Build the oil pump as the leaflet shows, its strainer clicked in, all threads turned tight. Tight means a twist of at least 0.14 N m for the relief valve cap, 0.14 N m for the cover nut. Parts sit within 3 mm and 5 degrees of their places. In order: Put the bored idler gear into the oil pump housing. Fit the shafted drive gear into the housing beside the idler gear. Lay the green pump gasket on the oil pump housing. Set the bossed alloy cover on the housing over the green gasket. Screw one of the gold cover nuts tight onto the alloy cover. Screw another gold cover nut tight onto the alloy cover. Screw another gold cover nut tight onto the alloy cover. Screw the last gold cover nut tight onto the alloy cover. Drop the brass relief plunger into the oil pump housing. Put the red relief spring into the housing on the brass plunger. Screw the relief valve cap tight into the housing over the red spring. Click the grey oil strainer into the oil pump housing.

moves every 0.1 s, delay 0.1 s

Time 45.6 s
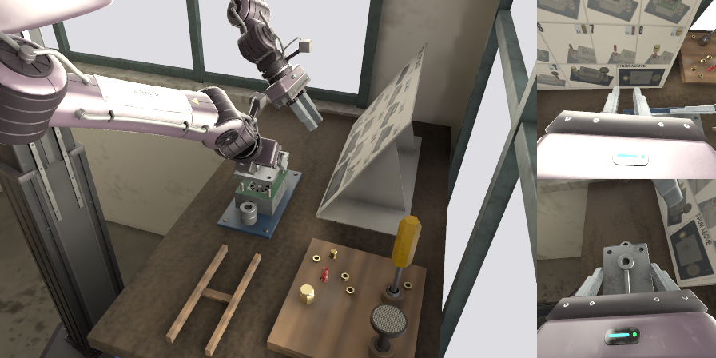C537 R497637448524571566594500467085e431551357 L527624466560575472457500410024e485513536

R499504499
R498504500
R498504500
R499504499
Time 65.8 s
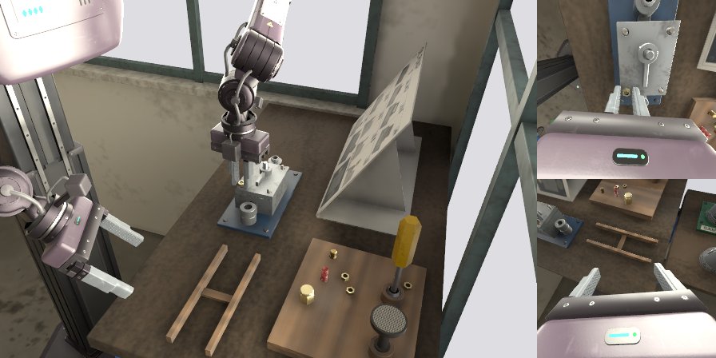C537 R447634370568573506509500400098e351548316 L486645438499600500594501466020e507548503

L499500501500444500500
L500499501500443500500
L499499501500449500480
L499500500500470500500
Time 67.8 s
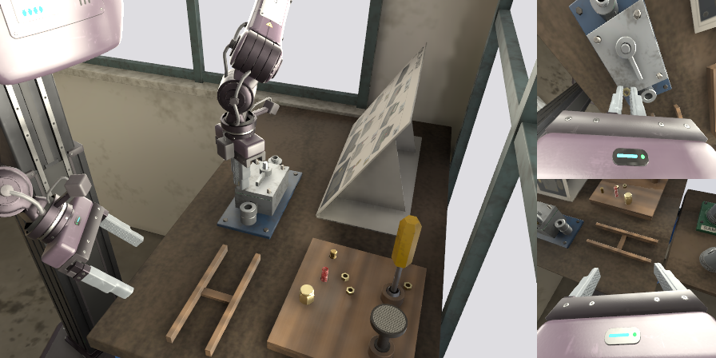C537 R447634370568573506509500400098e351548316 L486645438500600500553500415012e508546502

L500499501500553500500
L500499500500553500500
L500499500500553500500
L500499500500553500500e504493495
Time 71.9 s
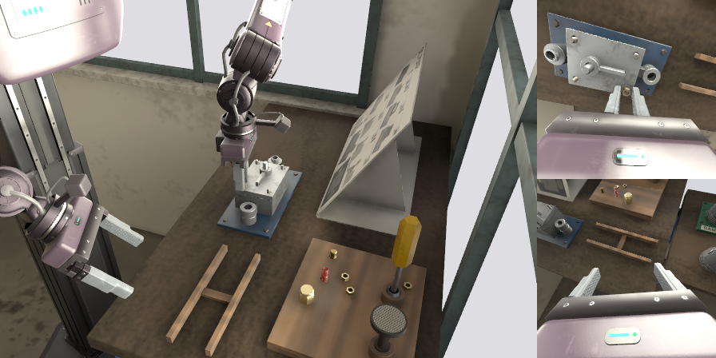C537 R447634370568573506509500400098e351548316 L486645438500600500491500400020e508545501

L500499500500443500500
L499499500500443500500
L499500501500444500500
L499500501501444500500e499504500
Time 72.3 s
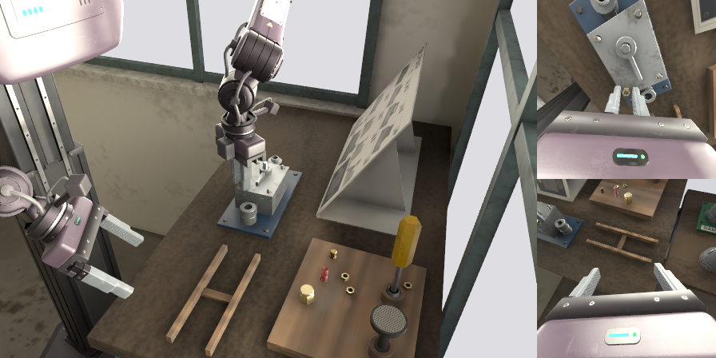C537 R447634370568573506509500400098e351548316 L486645438499600500571500429020e507547503

L499499501501443500500
L499499500500443500500
L499500501500444500500
L499500500500444499480e499503500
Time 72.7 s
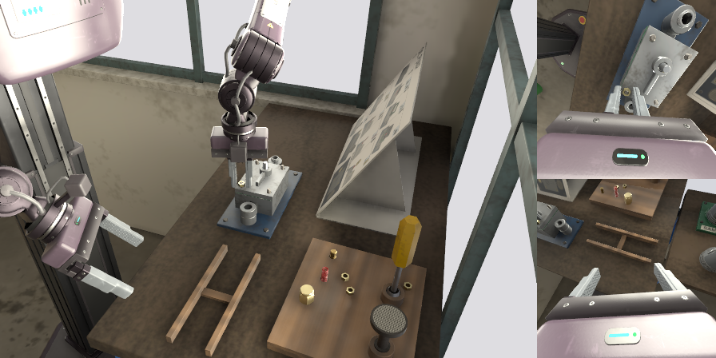C537 R447634370568573506509500400098e351548316 L486645438499600500598501519020e506550504

L500500500500458499500
L500499500500482500500
hold
hold
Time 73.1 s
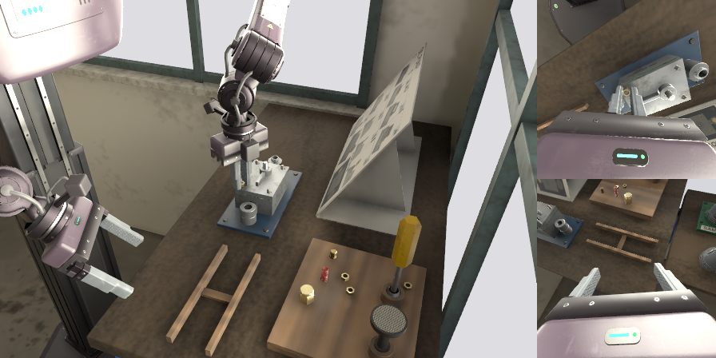C537 R447634370568573506509500400098e351548316 L486645438500600500578500563012e506550504

L499499501500515500500
L499499501500538500500
L499499501500553500500
L499499501500556500500
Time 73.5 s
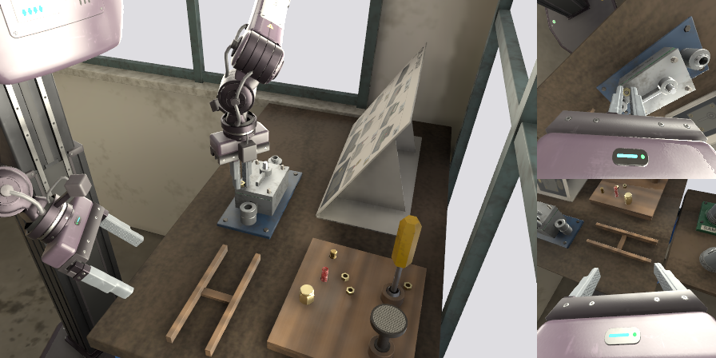C537 R447634370568573506509500400098e351548316 L486645438500600500596500529012e506550504

L499499501500556500500e504494495
L499499501500557501500
L499499501500557501500
L500499501500556500500
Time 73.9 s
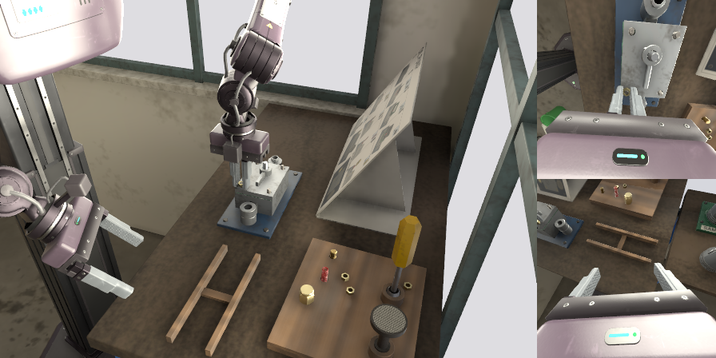C537 R447634370568573506509500400098e351548316 L486645438500600501589501454012e507548503

L500499501500557500500e504493495
L500499501500557500500
L500499501500556500500
L500499501500556500500
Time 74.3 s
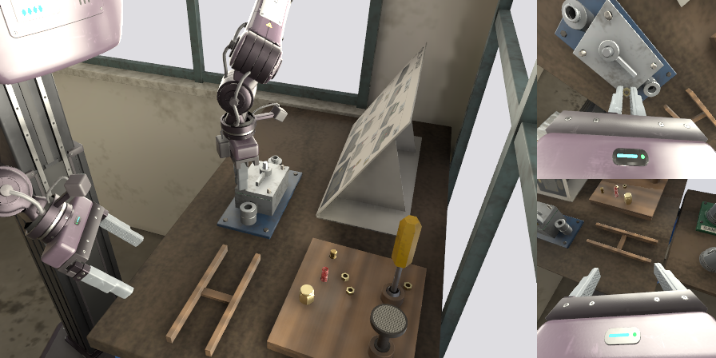C537 R447634370568573506509500400098e351548316 L486645438500600501522501403012e508545501

L500499500500557500500e504494496
L500499500500557500500
L500499500500556500500
L500499500500556501500e503493494
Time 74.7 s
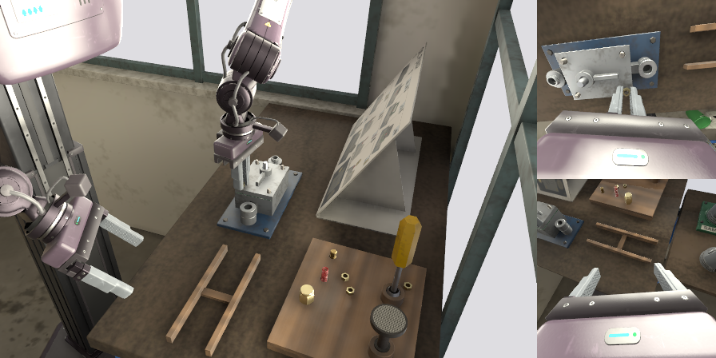C537 R447634370568573506509500400098e351548316 L486645438500600501432501427012e510543499

L500499500500557501500
L500499500500557500500
L500499500499556500500
L500499500499556500500e503491495
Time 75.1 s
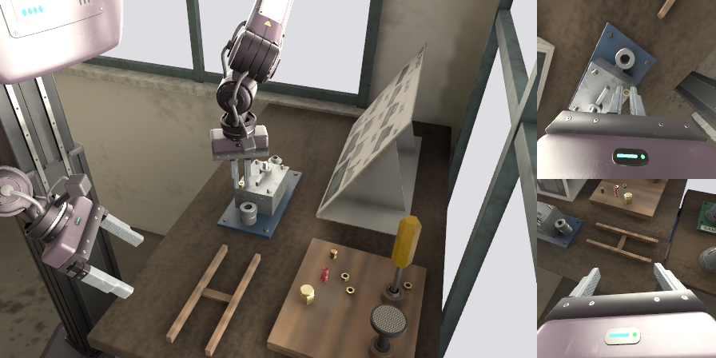C537 R447634370568573506509500400098e351548316 L486645438500600501400500495012e511541498

L499499500500557500500
L499499500500557500500
L499499500500556500500
L499499500500556500500
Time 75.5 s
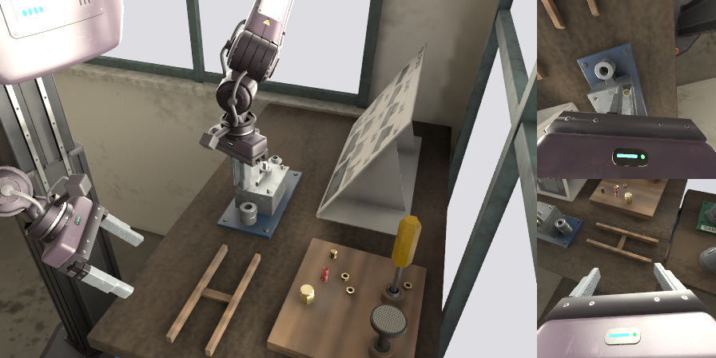C537 R447634370568573506509500400098e351548316 L486645438500600500432500573012e512537496

L499499500500542501500
L499499500500519501500
Le501497497
hold
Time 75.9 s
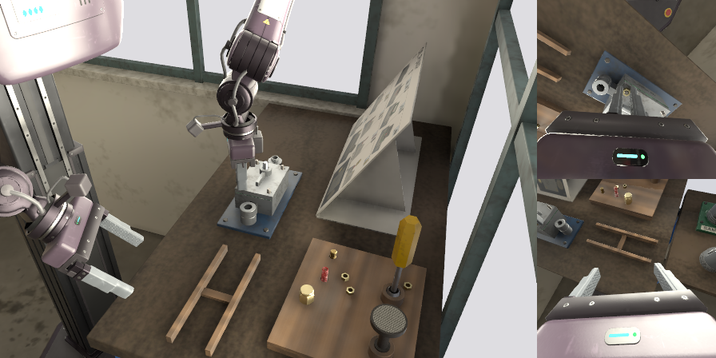C537 R447634370568573506509500400098e351548316 L486645438500600500485500599012e512536495

hold
L499499500500499500510
L499499500500500500508
hold
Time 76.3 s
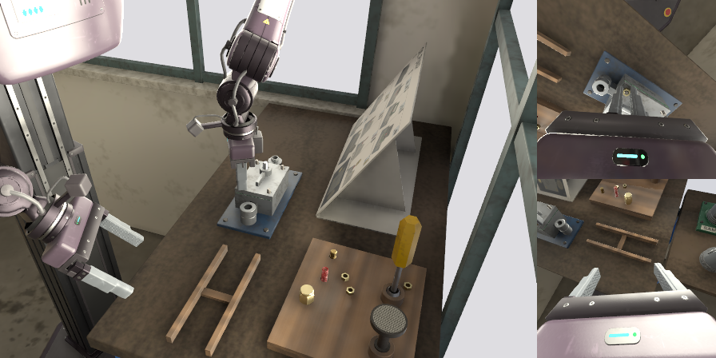C537 R447634370568573506509500400098e351548316 L486645438500600500484500599012e513535494

hold
hold
hold
L499500501500499500500
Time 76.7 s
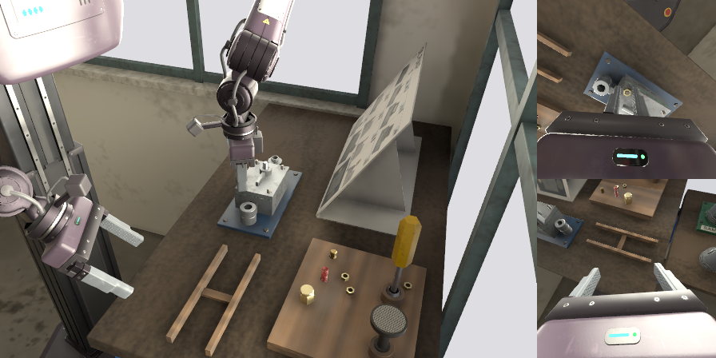C537 R447634370568573506509500400098e351548316 L486645437500600500485500599020e513535494

L499500502500484500500
L500500501500462499500
L500500501500448499500
L499500501500444500500
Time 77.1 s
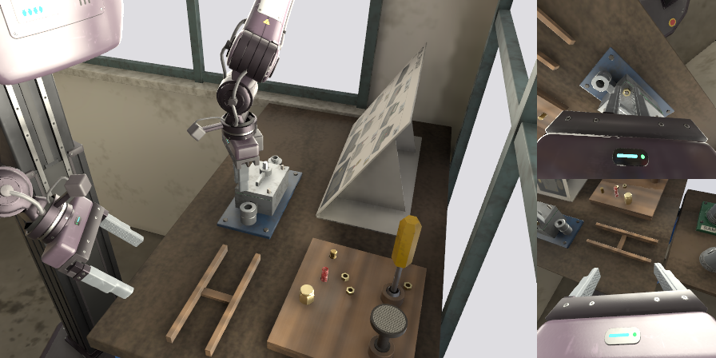C537 R447634370568573506509500400098e351548316 L486645438500600500458500591020e512536495

L499499501500443500500e498506505
L499499501500443500500
L499500501500444499500
L499500500500444499500e499505502
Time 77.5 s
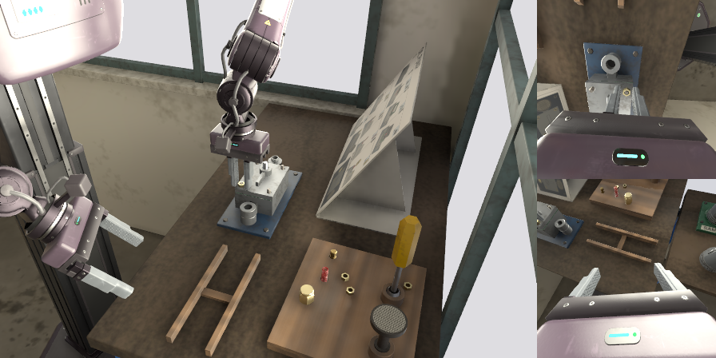C537 R447634370568573506509500400098e351548316 L486645438500600500401500515020e511541498

L500499500500443500500
L500499501500443500500
L499500501500444499500
L499500501500444499500e499504502
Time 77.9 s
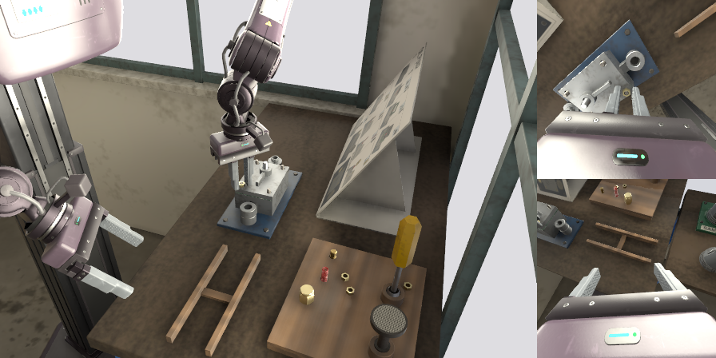C537 R447634370568573506509500400098e351548316 L486645438500600501418500443020e510542499

L499499500500443500500
L499499500500443500500
L499500501500443500500
L500500501500444500500
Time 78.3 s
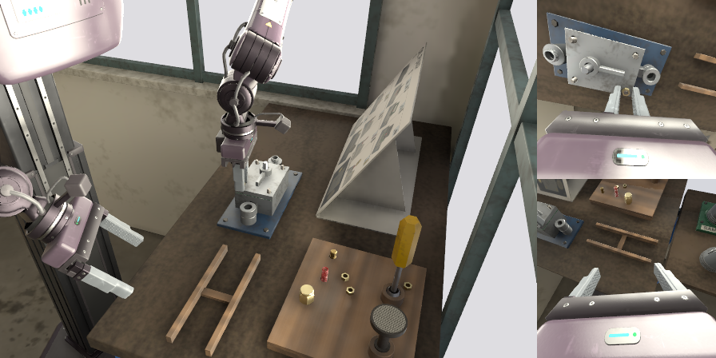C537 R447634370568573506509500400098e351548316 L486645438500600501502501400020e508546502

L500500501500444500500e499502501
L499500501500443500500
L500499500500443499500
L499499500501443500500
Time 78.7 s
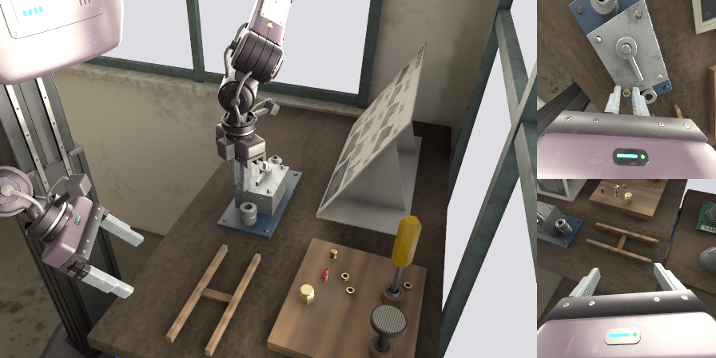C537 R447634370568573506509500400098e351548316 L486645438499600500571501429020e508547503

L499499500500444500500
L499500500500444500500
L499500501500443500500e498503501
L499499501500444500480
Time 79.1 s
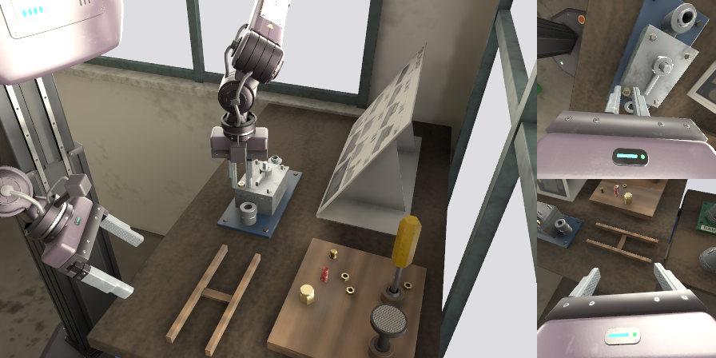C537 R447634370568573506509500400098e351548316 L486645438499600500600501508020e506550504

L499499501500459500500
L499500501500482500500
hold
hold
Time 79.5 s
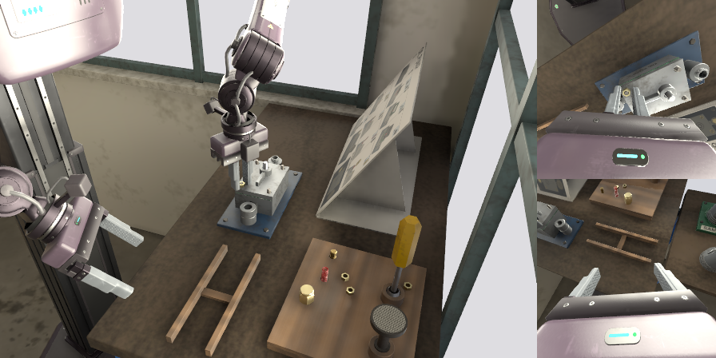C537 R447634370568573506509500400098e351548316 L486645438499600500578500563016e505551505

L499500500500500500500
hold
L499500500500515500500
L499500500500539500500
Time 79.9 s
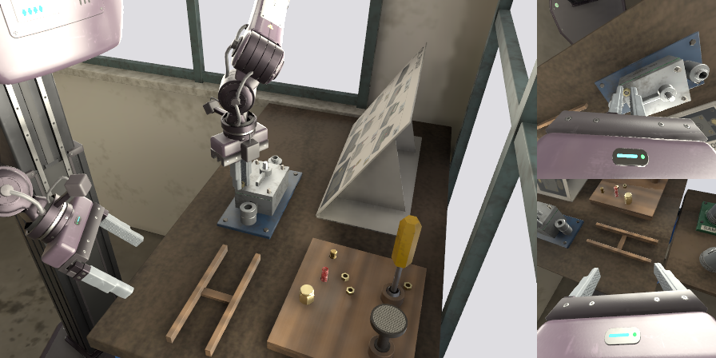C537 R447634370568573506509500400098e351548316 L486645438500600500580500561012e505551505

L499500500500553500500e504495495
L499500500500556500500
L499500500500556500500
L499500500500556500500
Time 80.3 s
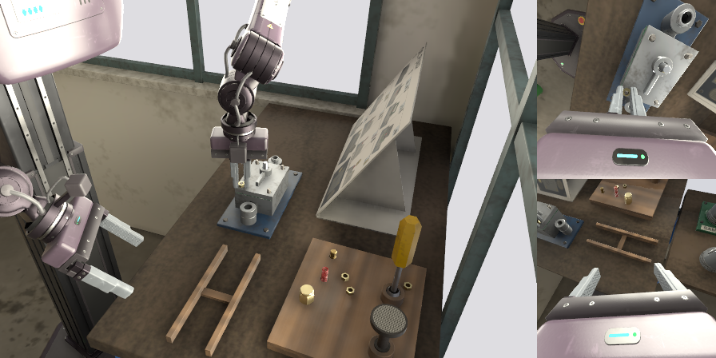C537 R447634370568573506509500400098e351548316 L486645438500600500599500486012e506549503

L499500500500556500500e504494496
L499500500500557500500
L499500500500557501500
L499500500500556501500
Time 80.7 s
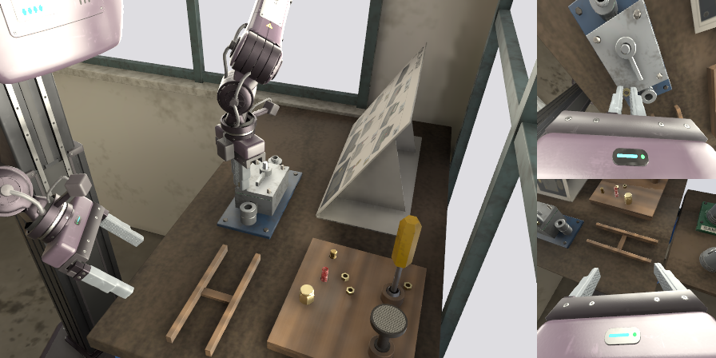C537 R447634370568573506509500400098e351548316 L486645438500600501543501410012e508546502

L499500500500556500500e504494496
L499500500500557500500
L499500500500557500500
L499500500500556500500
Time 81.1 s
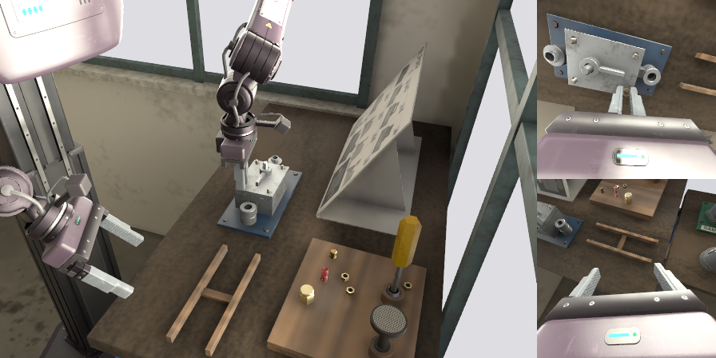C537 R447634370568573506509500400098e351548316 L486645438500600501469501405012e509545500

L499500501500556501500e503494496
L499500501500556501500
L499500501500557500500
L499500500500557500500e504493495
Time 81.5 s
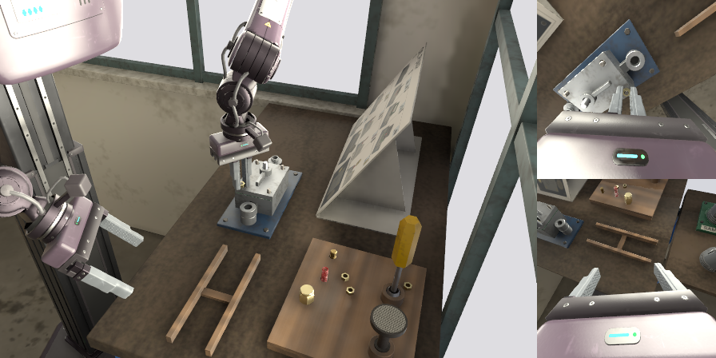C537 R447634370568573506509500400098e351548316 L486645438500600501407501462012e510542499

L499500500500556500500
L499500500500556501500
L500500500500557501500e503492495
L500500500500557500500
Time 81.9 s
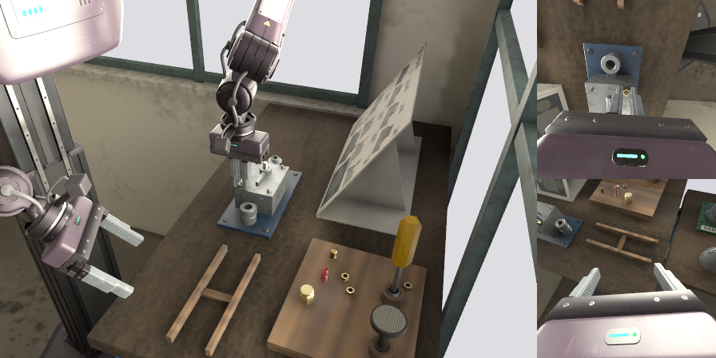C537 R447634370568573506509500400098e351548316 L486645438500600500411500546012e511540497

L500500500500556500500
L500500500500556500500
L500500500500542500500e503493494
L500500500500518500500
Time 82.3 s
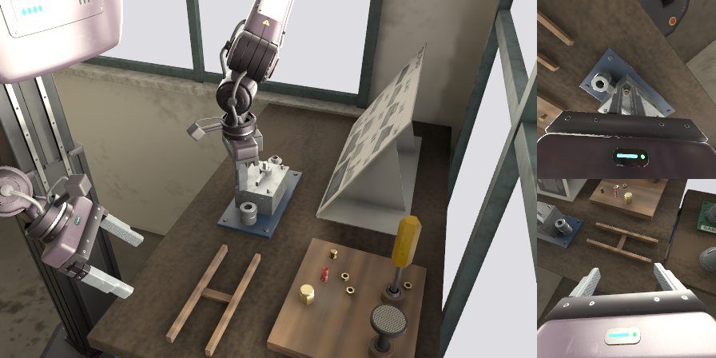C537 R447634370568573506509500400098e351548316 L486645438500600500475500597012e512536495

hold
hold
L500500500500500500510
L500500500500500500508
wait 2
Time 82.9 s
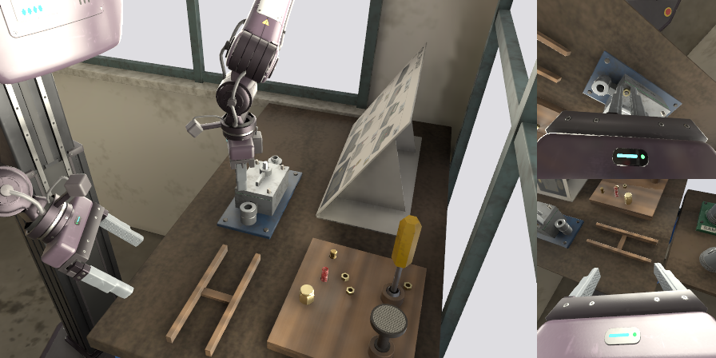C537 R447634370568573506509500400098e351548316 L486645438500600500484500599012e513535494

L499500501
hold
L499499501499494500500
L499499501499473500500
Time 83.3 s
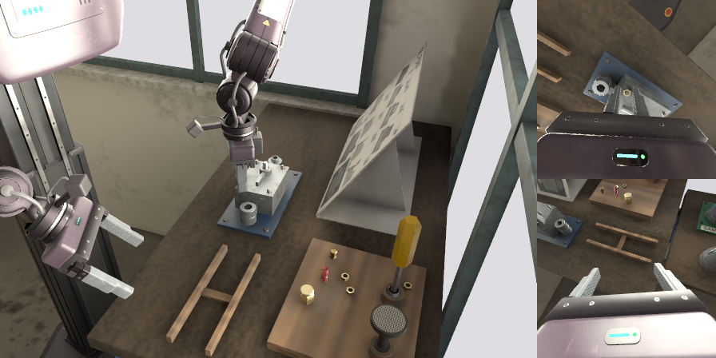C537 R447634370568573506509500400098e351548316 L486646438500600500480500598020e513535494

L499499501500453500500
L499500501500445500500
L500500501500444500500e498506503
L500500501500444500500
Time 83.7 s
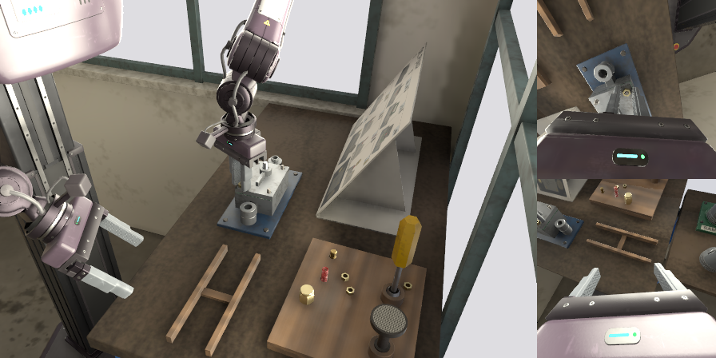C537 R447634370568573506509500400098e351548316 L486646438500600500417500555020e511538497

L499499500500443500500
L499499501500443500500
L499500501500443500500
L499500501500443500500e498505501
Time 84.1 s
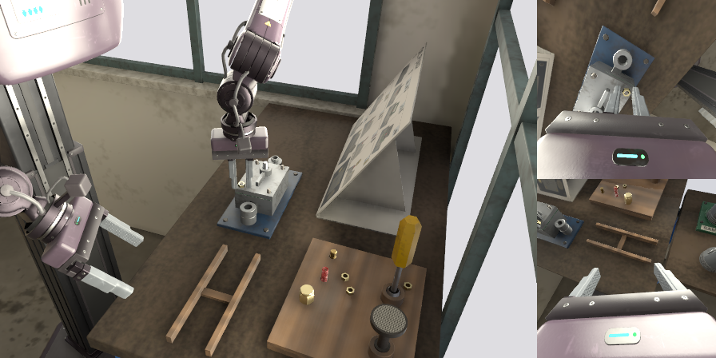C537 R447634370568573506509500400098e351548316 L486645438500600500404500471020e510542499

L499500500500444499500
L500499500500444499500
L499499501500443500500
L499500501500443500500e499503501
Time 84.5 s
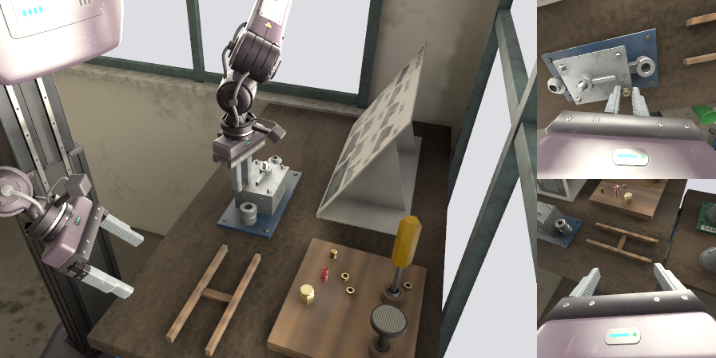C537 R447634370568573506509500400098e351548316 L486645438500600500450500413020e509544500

L499500501500444500500
L500499500500444500500
L500500501500443500500
L499500501500443500500
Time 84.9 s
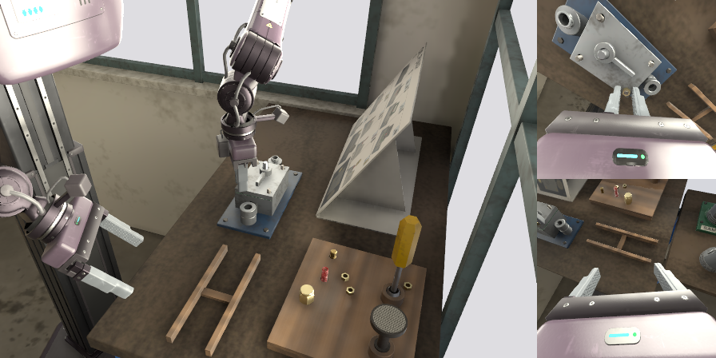C537 R447634370568573506509500400098e351548316 L486645438500600500534500406020e508546502

L499500501501443500500
L499500501501444500500e499504499
L499499500500444500500
L499499500500443500500
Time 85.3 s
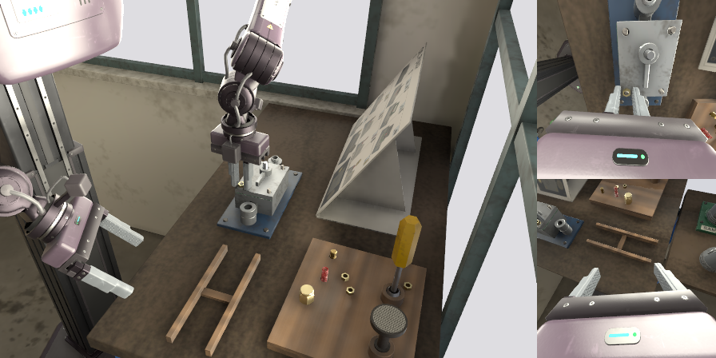C537 R447634370568573506509500400098e351548316 L486646438499600501594501466020e507548503

L499500500500443500500
L500500501500444499500e499503501
L500499501500449499480
L499499500500470500500
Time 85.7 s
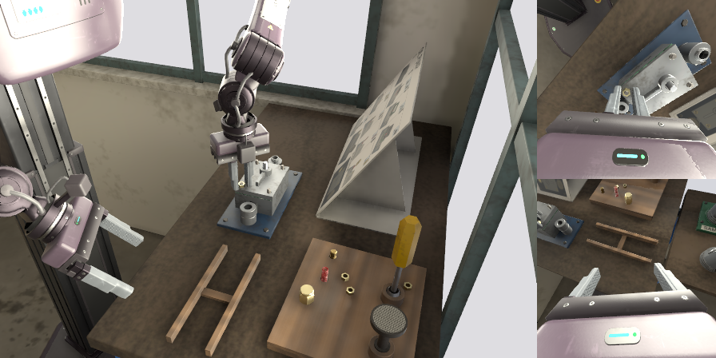C537 R447634370568573506509500400098e351548316 L486645438500600500582500557020e506550504

hold
L499500500500499500500
hold
hold
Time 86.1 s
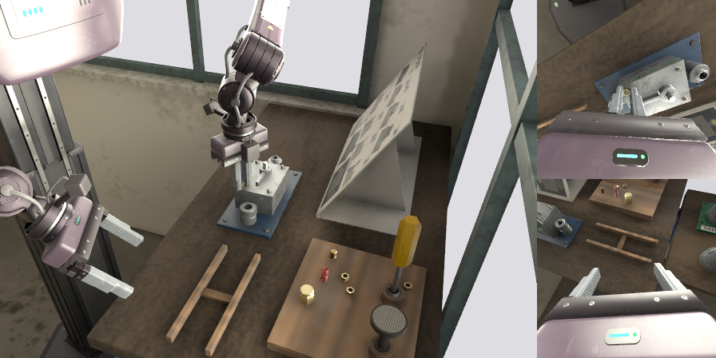C537 R447634370568573506509500400098e351548316 L486646438500600500577500564012e505551504

L499500501500505500500
L499500501500525500500
L499500501500544500500
L499500501500551500500
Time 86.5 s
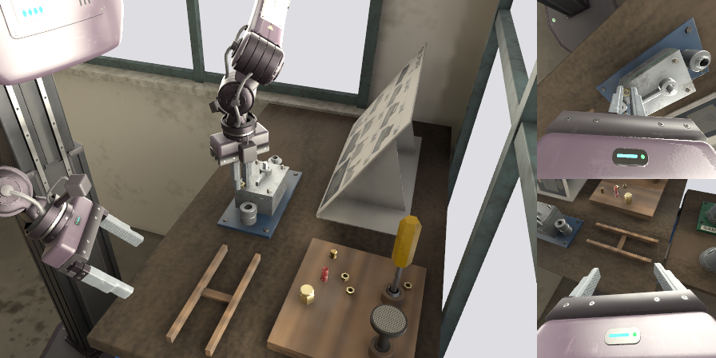C537 R447634370568573506509500400098e351548316 L486646438500600500595500532012e506550504

L499500501500552501500e503495496
L499500501500552501500
L499500501500553500500
L499500501500553500500e504494496
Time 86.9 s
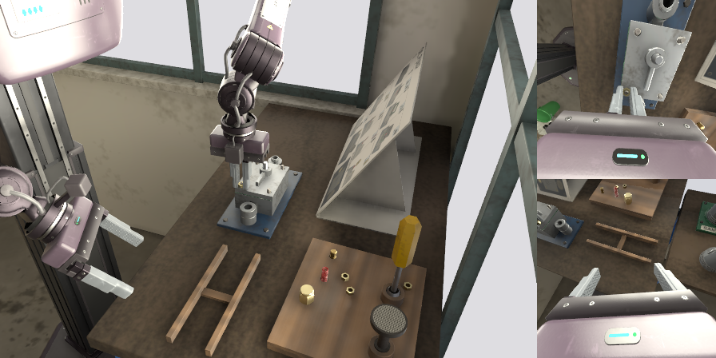C537 R447634370568573506509500400098e351548316 L486646438500600501593501463012e507549503

L500500501500552500500
L500500501500552501500
L500500501500553501500
L500500501500553500500
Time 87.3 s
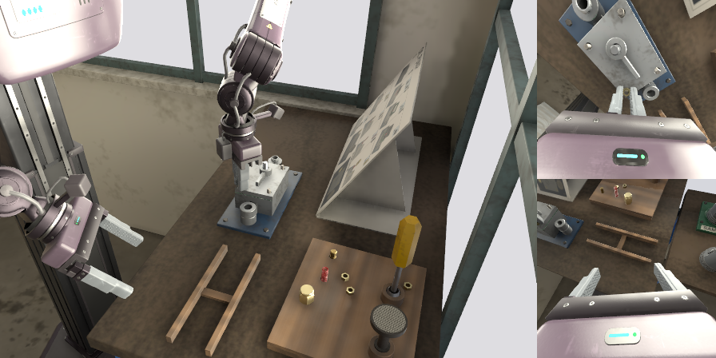C537 R447634370568573506509500400098e351548316 L486646438500600501537501407012e508547502

L500500501500553500500e504494495
L500500500500552500500
L500500500500552500500
L500500500500553500500
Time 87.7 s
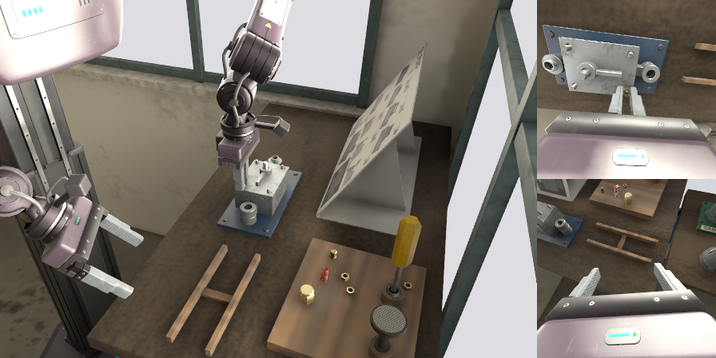C537 R447634370568573506509500400098e351548316 L486646438500600500459500409012e509544500

L500500500500553500500e503494494
L500500500500553500500
L500500500500551500500
L500500500500544500500
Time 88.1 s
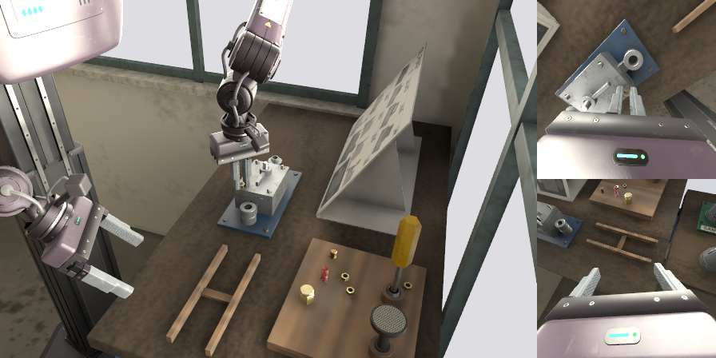C537 R447634370568573506509500400098e351548316 L486646438500600500406500467012e510542499

L500500500500537500500
L500500500500534500500e503494494
L499500500500534500500
L499500500500534500500
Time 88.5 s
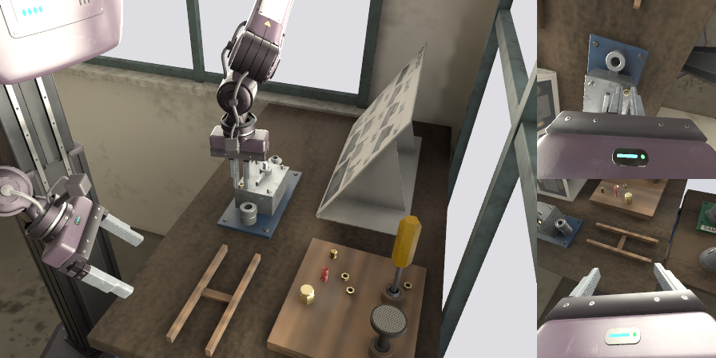C537 R447634370568573506509500400098e351548316 L486646438500600500403500523012e511540498

L499500500500531500500
L499500500500519500500
L500500501500507500500
hold
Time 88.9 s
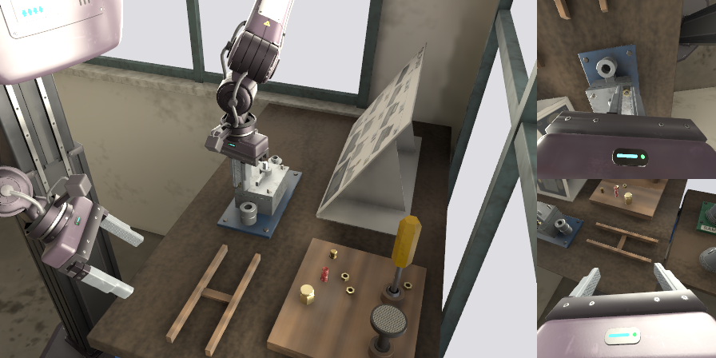C537 R447634370568573506509500400098e351548316 L486646438500600500417500555013e511539497

hold
L500500501500501500512
hold
hold
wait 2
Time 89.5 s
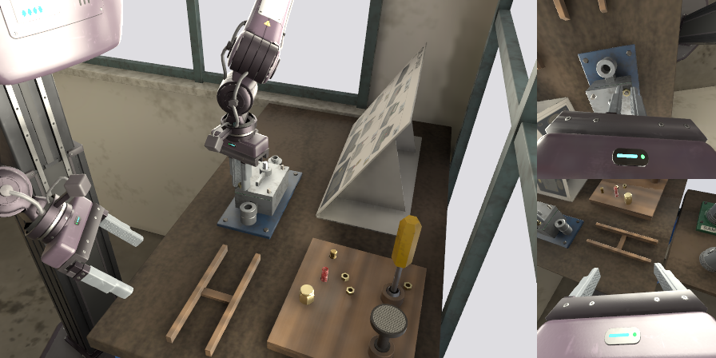C537 R447634370568573506509500400098e351548316 L486646438500600500417499556020e511539497

hold
hold
hold
L499491500
L499482500500499499500
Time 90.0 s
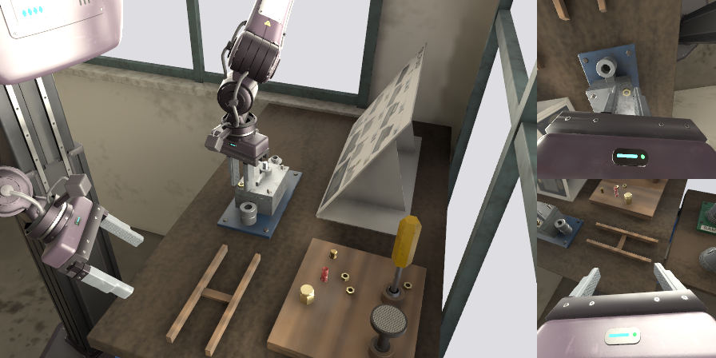C537 R447634370568573506509500400098e351548316 L486646438500600500417500556024e511539497

L500477499500495499500
L502476498500488500500
L504485495500479500500
L505497492500472500500
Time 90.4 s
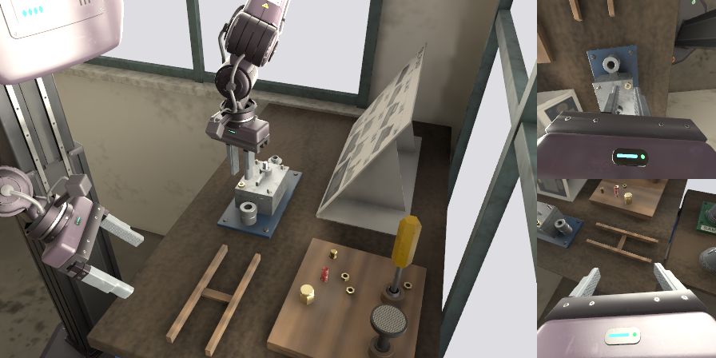C537 R447634370568573506509500400098e351548316 L486636437500600500412500548024e511535499

L505502491500469500500e503501490
L506502491500468500500
L506502490500468500500
L505502491500469500500
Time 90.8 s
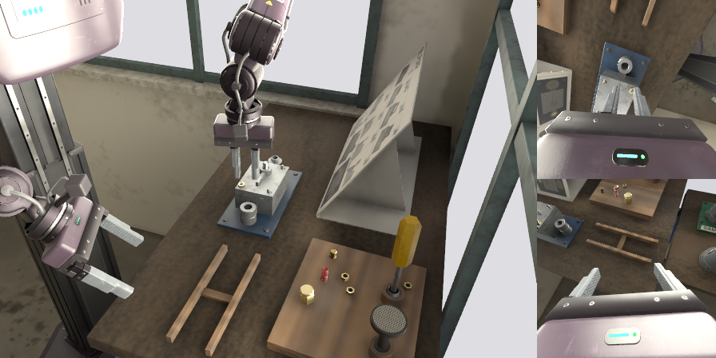C537 R447634370568573506509500400098e351548316 L489636433500600500400500504024e512535495

L506502491500469500500
L507502490500468500500
L508502489500468500500
L508501489500469499500
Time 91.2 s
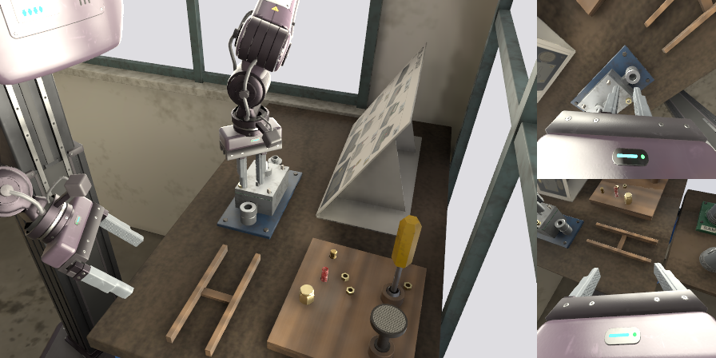C537 R447634370568573506509500400098e351548316 L492637428500600500410500456024e513538492

L509501488500469499500
L510502487500468500500e502502489
L510502487500468500500
L510502487500469500500
